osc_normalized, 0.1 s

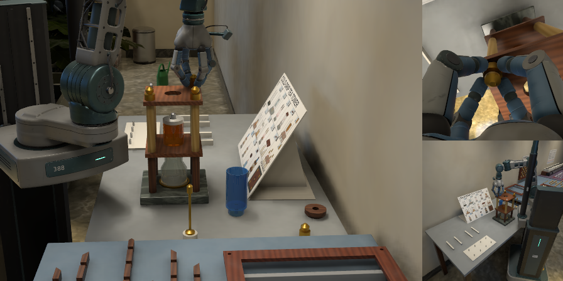R 126 420 1038, 0 0 -100, -12 -99 0, 25, tips 0 -22 157, 22 0 158, 0 22 157, -22 0 158. Base. Camera 1445 -501 1459, -75 56 -35, 60 80 0

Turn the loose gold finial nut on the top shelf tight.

[0.000, 0.000, 0.000, 0.000, 0.000, -0.325, 0.88, 0.000, 0.022, -0.010, -0.014, 0.000, -0.015, 0.000, -0.014, -0.015, 0.015, 0.000, -0.015, 0.000, 0.000, 0.000]
